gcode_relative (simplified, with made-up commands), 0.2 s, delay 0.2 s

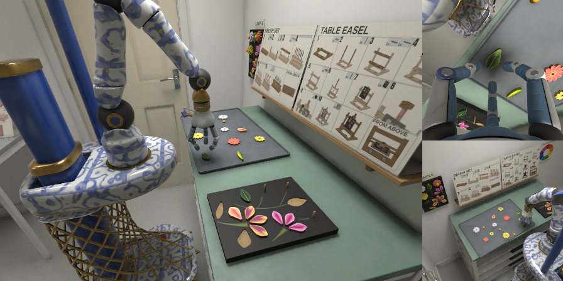R 347 6 71, 0 -1 -100, 97 26 -1, 44, tips 0 -31 146, 25 15 146, -25 14 146. Base. Camera 260 -673 470, 14 86 -49, 98 -20 -6

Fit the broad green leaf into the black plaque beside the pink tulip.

G91 G1 X0.2 Y0.5 Z-4.6 A0.0 B0.0 C0.0 S44.9
